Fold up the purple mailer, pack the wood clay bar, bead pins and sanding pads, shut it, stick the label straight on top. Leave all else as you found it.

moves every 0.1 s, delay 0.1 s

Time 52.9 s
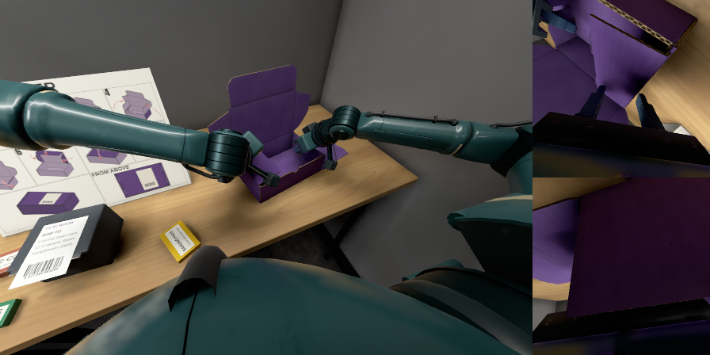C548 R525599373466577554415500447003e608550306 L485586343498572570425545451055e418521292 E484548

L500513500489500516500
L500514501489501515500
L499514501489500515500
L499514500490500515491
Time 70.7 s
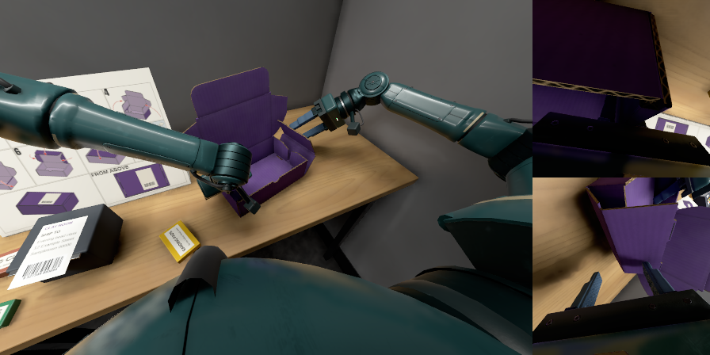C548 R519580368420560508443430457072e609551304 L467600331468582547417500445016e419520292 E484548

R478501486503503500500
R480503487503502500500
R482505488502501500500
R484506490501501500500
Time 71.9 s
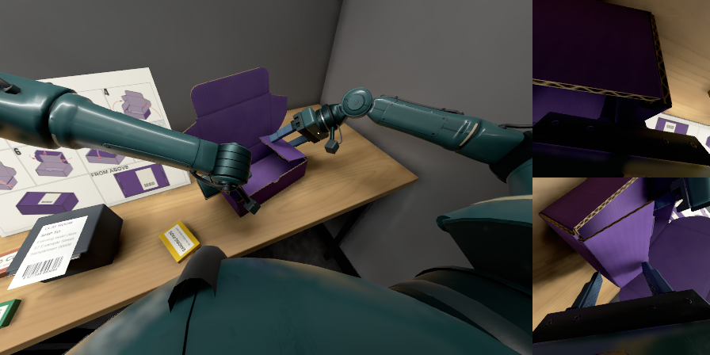C548 R507583359423562515439435455061e608552304 L466600331468582547417500444016e419520292 E484548

R496509502511499485500 L502497498502497501500
R498509501512499485500 L505500495503495500500
R500509501512500485500e493492508 L506506496502496500500
R501511501511500485495 L503511498
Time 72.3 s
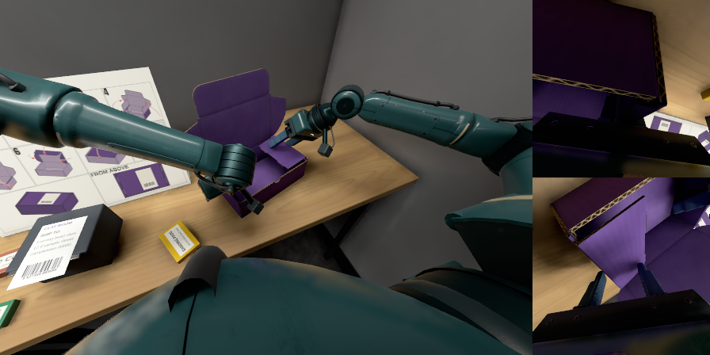C548 R506586360437574526428458445056e606549308 L467599329465581547420500440016e421520293 E484548

R502512501511500485500 L501511499
R501513501511500485500 L501510499
R501514501512500485500
R500513502511500485491
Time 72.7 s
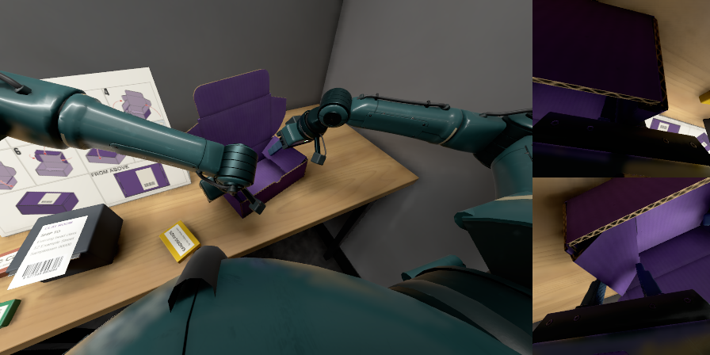C548 R507591360454580539421484440051e602548311 L468600329466582546421501439016e421520293 E484548

R501513502509500488500
R501511502506500492479
R504509504
R504506503500500499490
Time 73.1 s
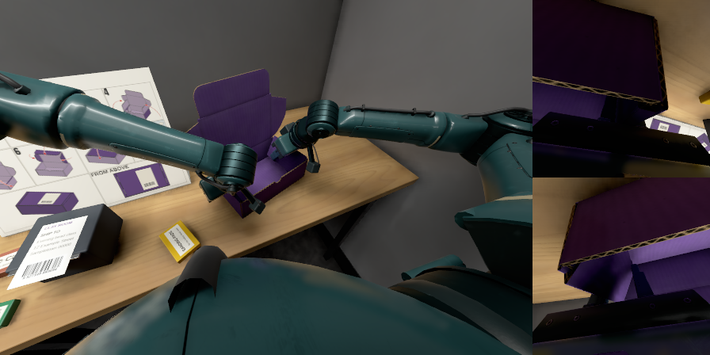C548 R508595361465581547420500440030e599549314 L467600329466582546421501439016e420520293 E484548

R504503503499500500490
R505501504500501499490
R505502504500501500490
R504505504501501500490
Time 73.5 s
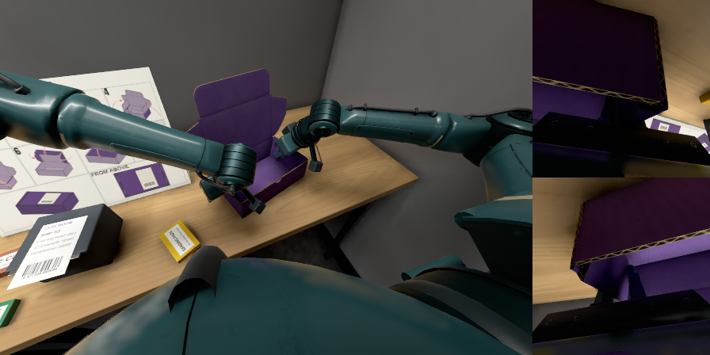C548 R509595362464581546421499439020e600549313 L468600329466582546420501440016e421520293 E484548

R503509504501501499490
R502512503501501499491
R501511502500501499493
hold
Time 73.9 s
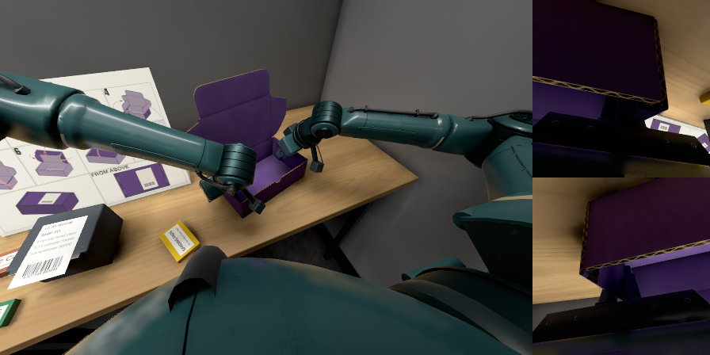C548 R510596363463581546421499438010e601550312 L468600329466582546420501439016e420520293 E484548

hold
hold
R500510500500502499496
R500515500
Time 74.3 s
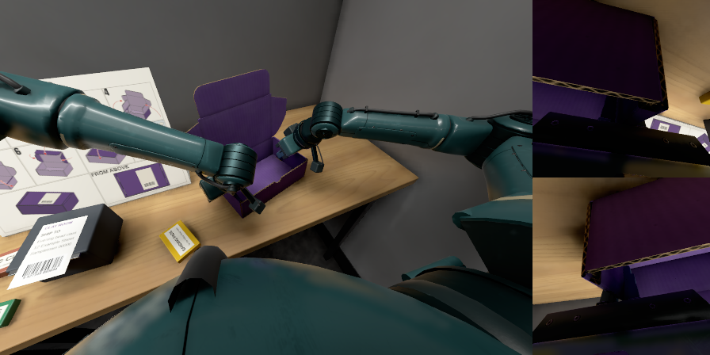C548 R510596363463581546421499438009e601550312 L468600329466582546420501439016e420520293 E484548

R500520500500502499504
R500520500
R500518500
R500517500499503498500
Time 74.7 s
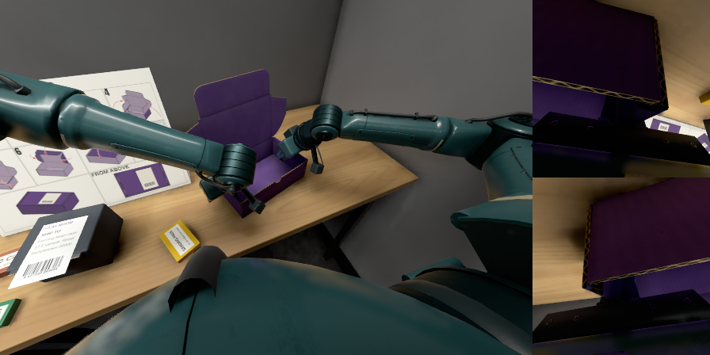C548 R510597363462580546422499438009e601550312 L468600330466582546420501439015e420521293 E484548

hold
hold
hold
hold
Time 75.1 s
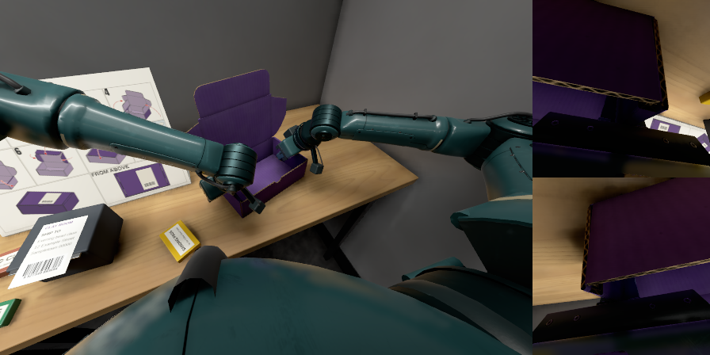C548 R510598363463580546422499438009e601550312 L468600330466582546420501439015e420520293 E484548

R500516500499503499505
hold
R500517500
R500517500500502499505
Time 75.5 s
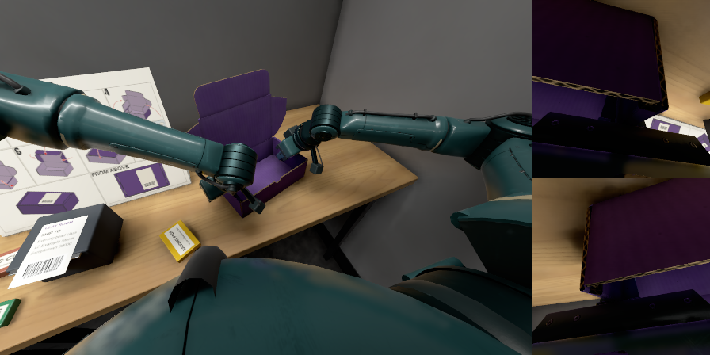C548 R510598363463581546421499438010e601550312 L468600330466582546420501439015e420520293 E484548

hold
hold
hold
hold
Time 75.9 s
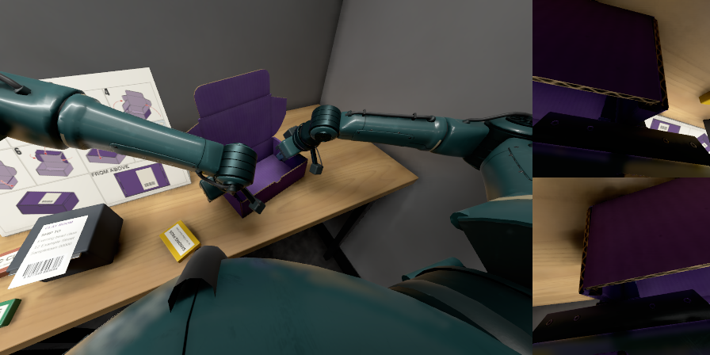C548 R510598363463581546421500439010e601550313 L468600330466582546420501439015e421520293 E484548

hold
R499515500500502499510
R499515500500502499505
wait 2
R497514501
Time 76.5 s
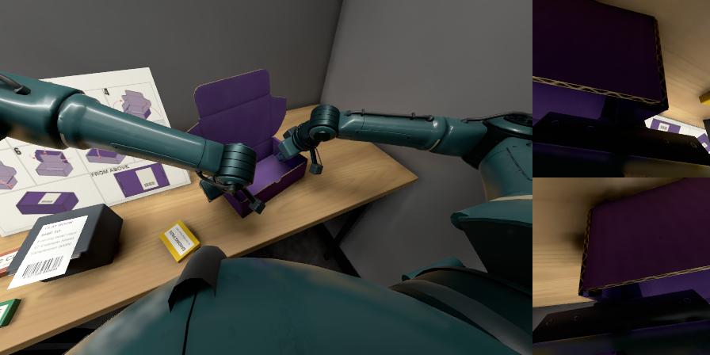C548 R510599363465582545421500439015e600550313 L468600329466582546420501439016e420520293 E484548

R495516502e497504502
R494517503 L501505499
L501498497
R495514503 L502486497502500502518
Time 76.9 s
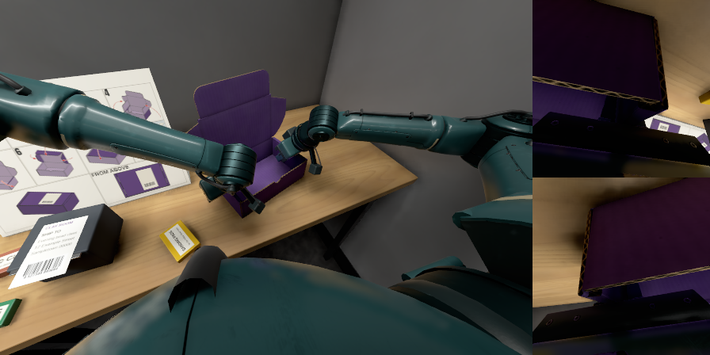C548 R510599363465582545421500439015e599550314 L467600329466582545421500439016e420520294 E484548

R496506503 L503472498
R496496503502501502519 L502464499498500499500
R498484502502501502500 L501464498492499494500
R500472501500501500500 L500466495487498489500
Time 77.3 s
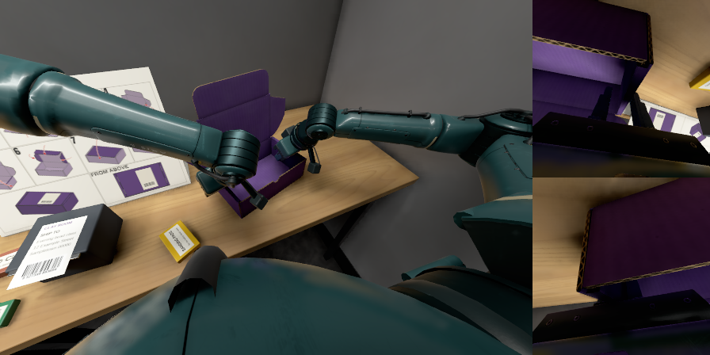C548 R509597363465582545421500439020e599549313 L468588327466583544421500439034e418513289 E484548

R502464499496500497500 L499469490486498488500
R503463499491500493500 L495474484486498489540
R506466499488499490500 L491479479487498490540
R511470500486498489500 L483487474491499492540
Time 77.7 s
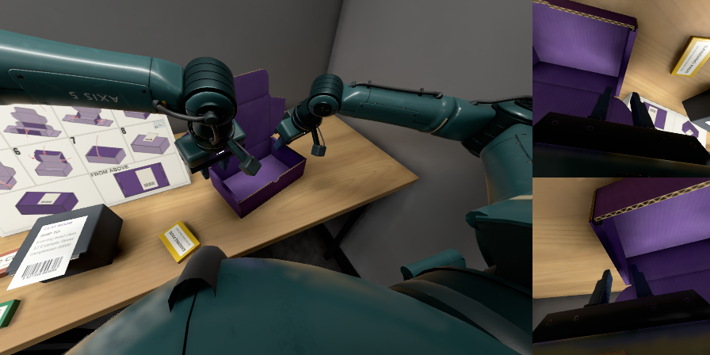C548 R510583362471588538421500439034e595542316 L467575322480595525422500437041e407511283 E484548

R517474501485498489500e487479508 L472496468496499496500e465498476
R518480501488496491500 L464501464e462498470
R513487501493492496500 L461502463
R509494501497487501500 L461502465
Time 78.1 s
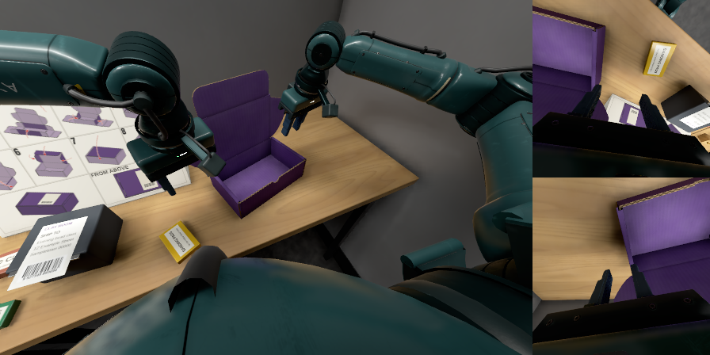C548 R517573362482596520424500435034e592536318 L455573308485597519423501436076e391511272 E484548

R507497501499484504500 L459501468499499500500
R506498500500483506500 L459501474499495500500
R505498500501482506500 L460501481499488498500
R506498500501482506500 L462501486499482497500e477511461
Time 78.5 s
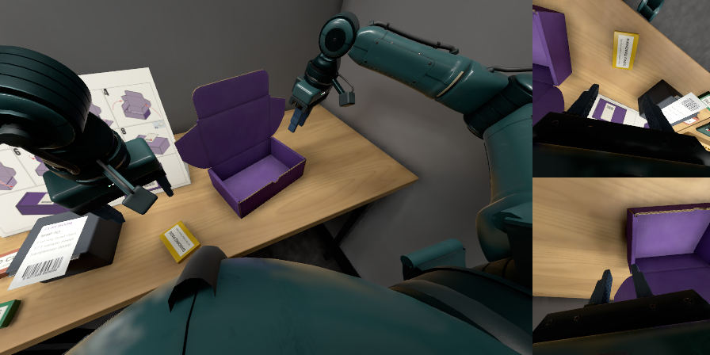C548 R520571363472595513442494419034e597538316 L438574296485597518426501432076e376516254 E484548

R506498500500482506500 L462501490499481497500e481511463
R505498500500482506516 L461501492499481497500e483513463
R505497500500482506500 L461501492499481497500
R505497500500482506500 L461501492499481497500
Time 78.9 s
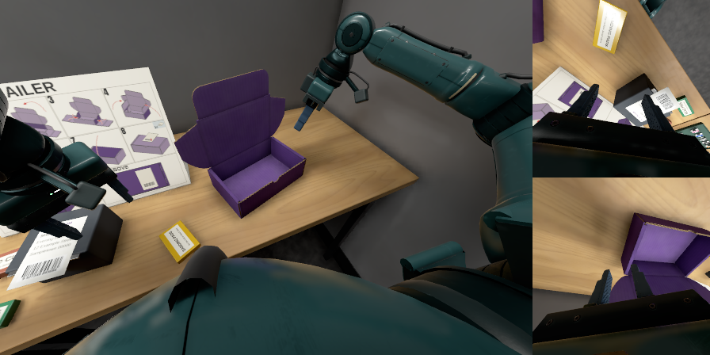C548 R522570363461592506465491407043e599540314 L422574292486598513448504415076e368521238 E484548

R505497499500482506500 L462500492499481497500
R505498499500482506500 L462500492499481497500
R506498500501482506500 L462500492499481497500
R505498500501482506500 L461501492499481497500
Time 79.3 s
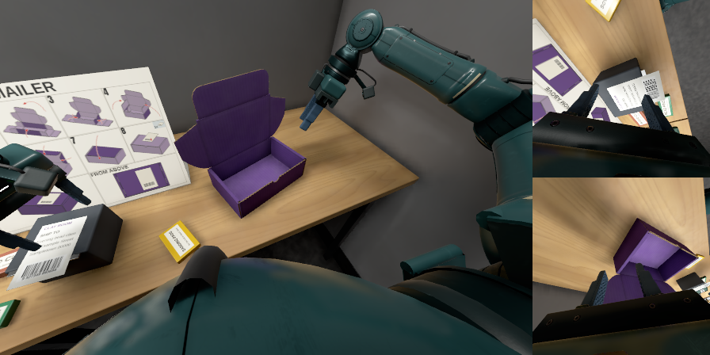C548 R524568362453588495492490401050e600542313 L406573288488599508473505404076e365529225 E484548

R505498500500482505500e497500503 L462501492499482497500
R505497500500482505500 L462502492499482497500
R505497500500482506500 L462503492499481497500
R505497499500482506500 L462506492499481497500
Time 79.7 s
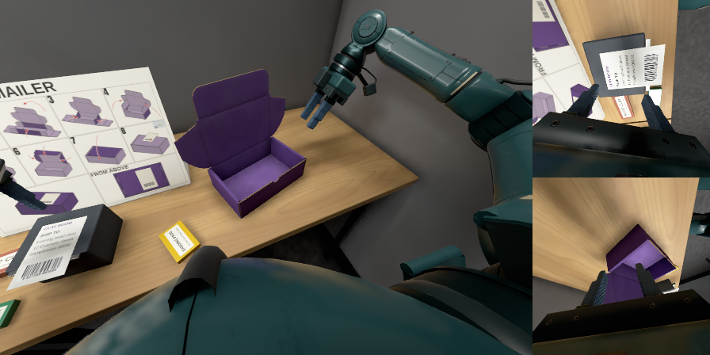C548 R526567362449584483519491402050e598542315 L390574285492600504500504400076e364534215 E484548

R505497500501482506500 L463509492499481497500
R505497500501482506500 L464512492500481497500
R506498500500483506500 L465514493500482497500
R505497499500482506500 L467514493499483497500
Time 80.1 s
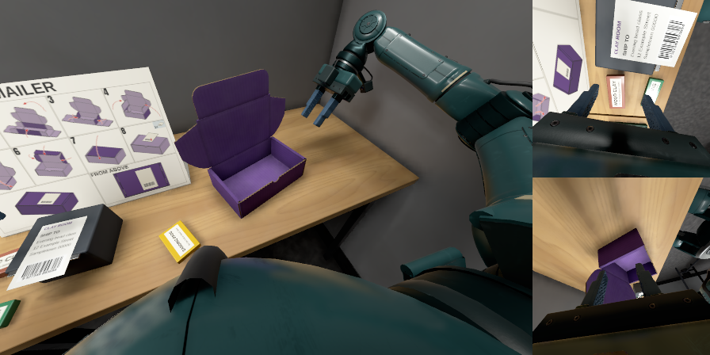C548 R529566362448580470544495410050e594543317 L375578282496600501528502404076e365539208 E484548

R505497500500482505500 L471514494499484497500
R504497500500486504500 L480510496500489498500
L490505498500495500500
hold
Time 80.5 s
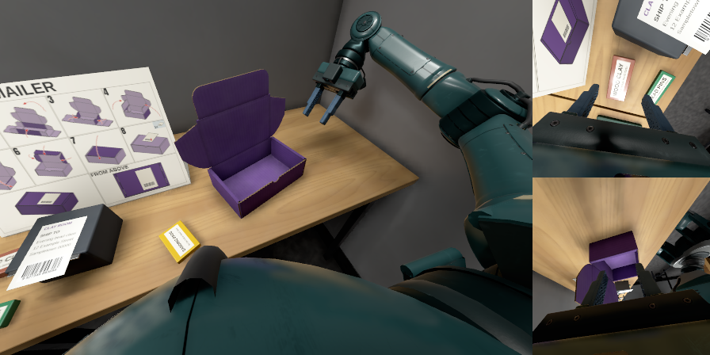C548 R531564362450576459563499422050e590543320 L364583280500600500546500411076e365540206 E484548

R500500499500500500500
hold
R500501500
hold
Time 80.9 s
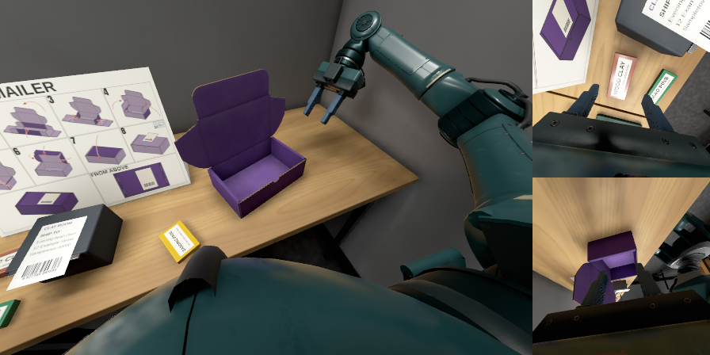C548 R530564362450576459563499423050e590543320 L364583280500600500546500411076e365540206 E484548

L501499500
hold
L500499499
hold
